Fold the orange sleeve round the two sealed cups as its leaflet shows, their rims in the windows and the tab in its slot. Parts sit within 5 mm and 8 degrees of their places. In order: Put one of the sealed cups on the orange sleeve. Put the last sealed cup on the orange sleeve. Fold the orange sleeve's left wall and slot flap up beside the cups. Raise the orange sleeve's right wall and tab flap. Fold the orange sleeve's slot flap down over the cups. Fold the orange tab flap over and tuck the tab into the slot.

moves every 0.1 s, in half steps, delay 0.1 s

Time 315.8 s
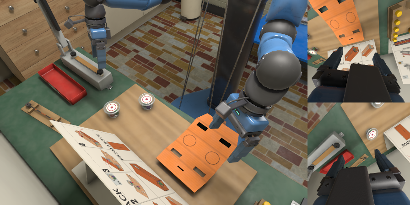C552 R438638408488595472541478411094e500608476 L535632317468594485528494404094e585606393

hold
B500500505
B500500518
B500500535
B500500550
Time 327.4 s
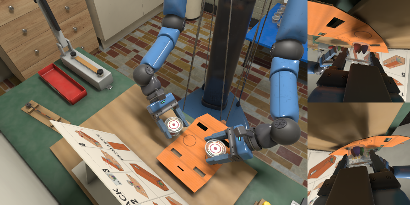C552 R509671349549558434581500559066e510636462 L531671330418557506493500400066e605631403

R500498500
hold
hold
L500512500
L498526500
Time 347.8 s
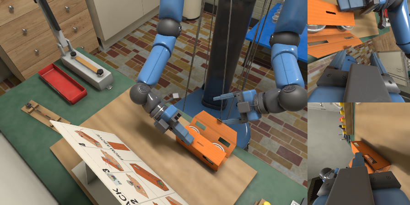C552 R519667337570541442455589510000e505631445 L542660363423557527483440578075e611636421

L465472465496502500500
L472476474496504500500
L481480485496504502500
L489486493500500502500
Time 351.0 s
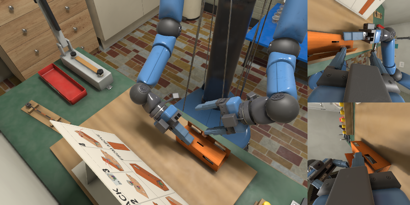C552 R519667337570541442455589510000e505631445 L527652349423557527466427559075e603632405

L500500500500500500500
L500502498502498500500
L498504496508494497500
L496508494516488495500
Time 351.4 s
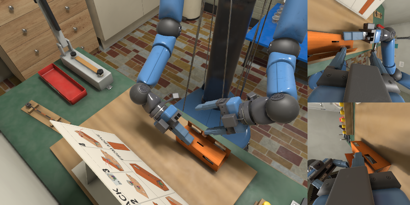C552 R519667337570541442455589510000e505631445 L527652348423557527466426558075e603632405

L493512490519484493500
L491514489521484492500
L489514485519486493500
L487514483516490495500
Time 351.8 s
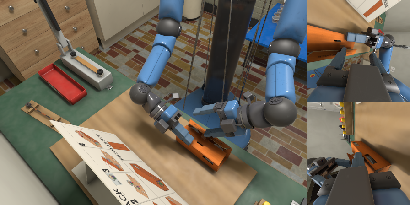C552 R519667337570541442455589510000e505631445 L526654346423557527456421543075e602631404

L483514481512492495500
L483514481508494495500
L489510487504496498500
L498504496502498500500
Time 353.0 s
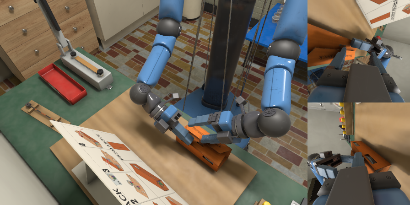C552 R519667337570541442455589510000e505631445 L522659342423557527448418525075e600629399

L501500508480514505500
R500502500 L498498504482512505500
R500500500 L496498498488508505500
L494500494
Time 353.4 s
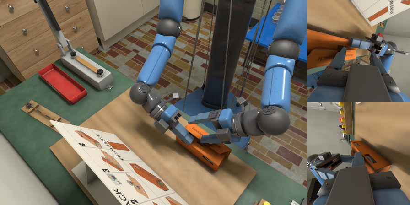C552 R519667337570542442455589510000e505631445 L522658343423558527453420537074e600629400

R502500500 L494500494498502500500
R502500502
R504500506
R506502506
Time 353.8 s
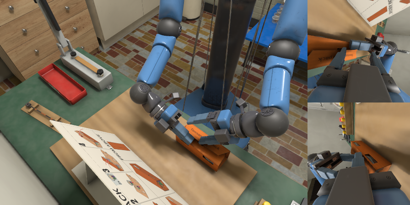C552 R519667337570542442455589510000e505631446 L521658342423558527454420539075e599629399

R506502506
hold
hold
R500500500
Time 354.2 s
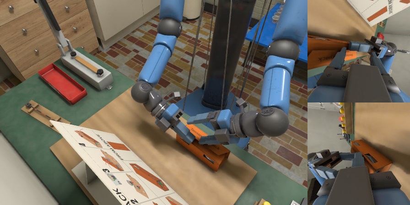C552 R520667338570542442455589510000e505632447 L521658342423558527454420539075e599629399

hold
hold
R500500498
R498500498
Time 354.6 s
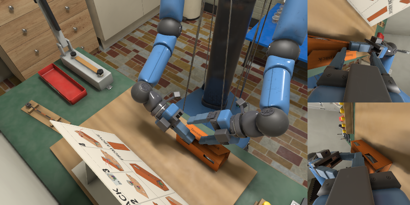C552 R520667338570542442455589510000e505632447 L521658342423558527454420539075e599629399

R498500498
L500502500
L500504500
R500500500 L500506500
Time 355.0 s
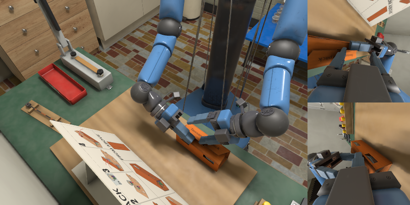C552 R520667338570542442455589510000e505631446 L521658342423558527454420539075e599629399

L500508500
L500508500
L498508500
L500506500
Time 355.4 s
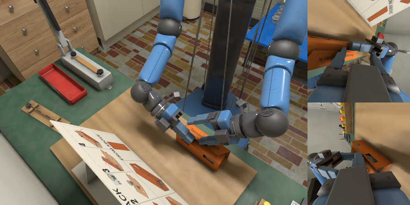C552 R520667338570542442455589510000e505631446 L521659342423558527454420540074e599629399

L502494502
L504484504
L509478509
L511478513
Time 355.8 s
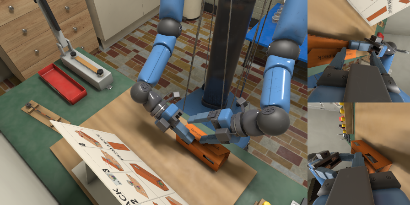C552 R520667338570542442455589510000e505631446 L522657343423558527454420539075e600629400

L509488509
hold
hold
hold
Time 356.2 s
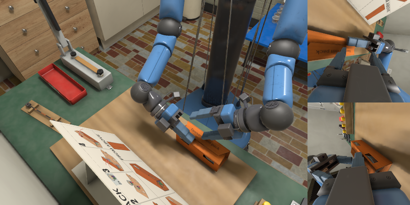C552 R520667338570542442455589510000e505631446 L524655344423558527454420539075e601630401

hold
R494482504 L506478500
R487464511 L512454497
R472450524 L518432495
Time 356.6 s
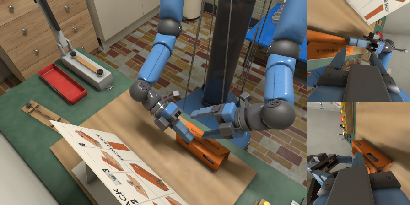C552 R519664338570542442455589510000e505632447 L524652344423558527454420539075e601630401

R459444535500500500515 L520418495500500500512
R451442542 L520412495
R447442544500498500540 L519414493500500500519
R449444542500498500540 L517430493
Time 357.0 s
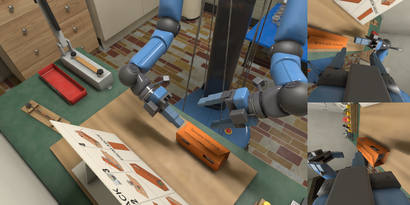C552 R510652346570542442455589510006e504633451 L529634343423558526454421539075e601628397

R453448540500500500540 L512452497
R462458531500500500540 L506474500
R474470522498498500540 L502492500
R487484511500498500538
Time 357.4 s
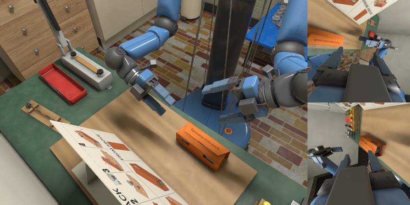C552 R500642354570543442454588510064e502633454 L531625342423558526454421539094e600626394

R496496502500500498500
R500500500
R500500500500500500500
hold
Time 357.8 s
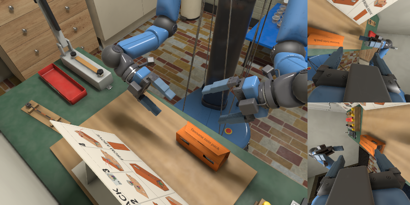C552 R499641355570542442455589510094e501633454 L531625342423558527454420539094e600626393

hold
hold
hold
hold
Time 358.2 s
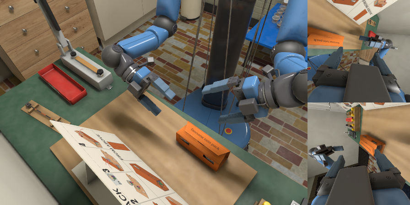C552 R499641355570542443455589510094e501633454 L531625342423558526454420539094e600626393

hold
hold
hold
hold
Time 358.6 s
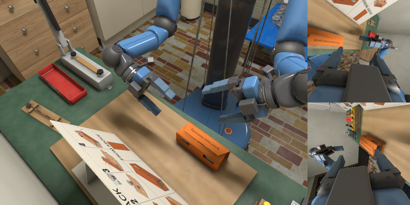C552 R499641355570542443455589510094e501633454 L531625342423558526454420539094e600626393

done
